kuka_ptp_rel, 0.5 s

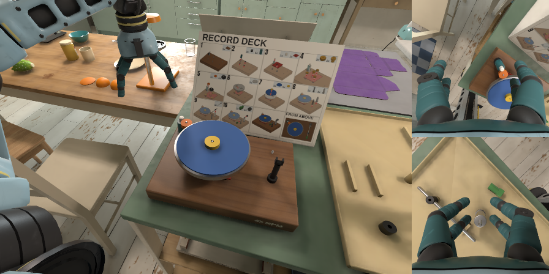R joints 112 48 -124 79 -86 97 58, 497 -405 71, -22 -36 -91, -85 53 0, 34, tips 19 -25 131, 19 25 131, -19 25 131, -19 -25 131. L joints 128 65 -111 90 -75 104 -21, 469 380 211, 0 0 -100, 71 -71 0, 112, tips 19 66 131, 19 -66 131, -19 -66 131, -19 66 131. Torso joints 648. Base. Camera 126 37 490, 62 31 -72, 45 -89 0

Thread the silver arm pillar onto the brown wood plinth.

R: PTP_REL {A1 0.06, A2 -0.01, A3 0.03, A4 0.10, A5 0.03, A6 0.07, A7 0.10}
R: GRIP(17.7)
R: SET_thumb({thumb_x 0.0, thumb_y 7.8, thumb_z -0.2})
R: SET_index({index_x 0.0, index_y -9.6, index_z -1.3})
R: SET_middle({middle_x 0.0, middle_y -8.6, middle_z -1.3})
R: SET_ring({ring_x 0.0, ring_y 7.9, ring_z -1.7})
